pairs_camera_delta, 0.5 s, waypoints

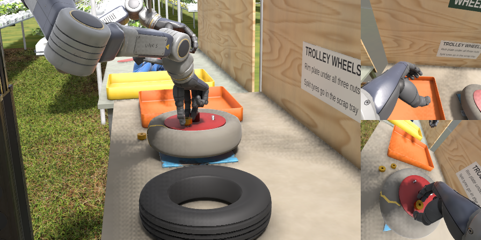R 16 -7 1198, 3 95 30, 39 -28 88, 35, tips 15 21 124, 24 73 125, 6 70 124, -10 41 66, -22 39 59. L 12 -246 1557, 32 87 -38, -92 20 -33, 63, tips 15 -8 124, 21 -86 125, 4 -86 125, -12 -87 122, -28 -89 109. Base. Camera 457, -3 -96 -29

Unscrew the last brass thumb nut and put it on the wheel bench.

R: position x=+0 y=+3 z=+1 rotation rx=+1.0 ry=+45.6 rz=+14.0 grip=-18 thumb thumb_x=+1 thumb_y=+18 thumb_z=-3 index index_x=-1 index_y=-10 index_z=-1 middle middle_x=+0 middle_y=-7 middle_z=-1 ring ring_x=+0 ring_y=+0 ring_z=-2 little little_x=+1 little_y=+1 little_z=-2 | L: position x=+1 y=+0 z=+1 rotation rx=+0.4 ry=-0.1 rz=-0.1 grip=+1 thumb thumb_x=+0 thumb_y=+0 thumb_z=+0 index index_x=+0 index_y=+0 index_z=+0 middle middle_x=+0 middle_y=+1 middle_z=+0 little little_x=+0 little_y=+0 little_z=+0 | base forward=+0 left=+0 turn_left=+0.0
